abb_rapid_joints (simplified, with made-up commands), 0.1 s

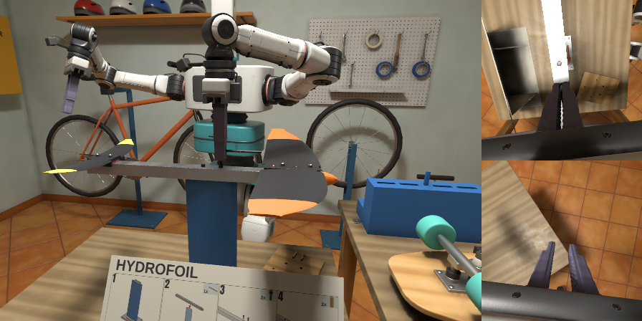R joints 110 72 -79 108 -90 103 61, 458 -392 480, 33 -7 -94, -44 -90 -9, 24. L joints 107 35 -92 74 -79 100 -33, 544 230 420, 1 0 -100, -95 -30 0, 4. Torso joints 379. Base. Camera 1113 538 588, -88 -40 -27, -41 91 1
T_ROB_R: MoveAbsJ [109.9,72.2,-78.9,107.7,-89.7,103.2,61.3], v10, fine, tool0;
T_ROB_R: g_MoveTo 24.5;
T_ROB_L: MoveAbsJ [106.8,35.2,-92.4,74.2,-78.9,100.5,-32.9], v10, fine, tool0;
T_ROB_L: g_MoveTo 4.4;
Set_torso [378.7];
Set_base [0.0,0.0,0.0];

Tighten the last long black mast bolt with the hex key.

T_ROB_L: MoveAbsJ [107.5,34.8,-92.0,73.4,-78.6,101.5,-33.7], v60, fine, tool0;
T_ROB_L: g_MoveTo 0.2;
